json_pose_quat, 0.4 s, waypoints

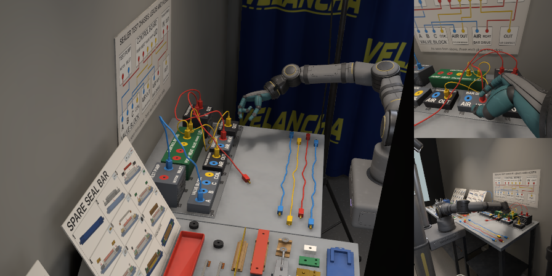R 532 -215 125, 18 68 -71, 97 -23 2, 13, tips 13 22 104, 13 57 106, 6 37 62. Base. Camera 340 1654 969, 15 -88 -44, -98 -19 3
{"arm": {"position": [0.532, -0.215, 0.125], "rotation": [0.230, -0.724, -0.575, -0.303], "gripper": 0.013, "thumb": [0.013, 0.022, 0.104], "index": [0.013, 0.057, 0.106], "middle": [0.006, 0.037, 0.062]}, "base": [0.000, 0.000, 0.000]}

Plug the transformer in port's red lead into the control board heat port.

{"arm": {"position": [0.527, -0.116, 0.103], "rotation": [0.301, -0.557, -0.738, -0.233]}}
